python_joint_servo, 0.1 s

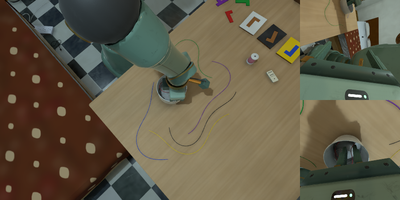R joints -57 134 6 107 101 -28 -143, 384 -404 32, 0 0 -100, 26 -97 0, 18. L joints 62 43 -72 105 143 -70 4, 372 34 191, -37 -82 -43, -61 -14 78, 110. Torso joints 319. Camera 387 -608 666, -13 23 -96, 97 23 -8
right.servo_j([-1.001, 2.335, 0.111, 1.864, 1.755, -0.482, -2.498])
right.gripper.move(0.018)
left.servo_j([1.081, 0.756, -1.263, 1.835, 2.498, -1.214, 0.070])
left.gripper.move(0.110)
torso.move(0.319)

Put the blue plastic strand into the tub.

right.servo_j([-0.993, 2.336, 0.104, 1.871, 1.747, -0.478, -2.487])
left.servo_j([1.080, 0.756, -1.262, 1.833, 2.499, -1.215, 0.068])
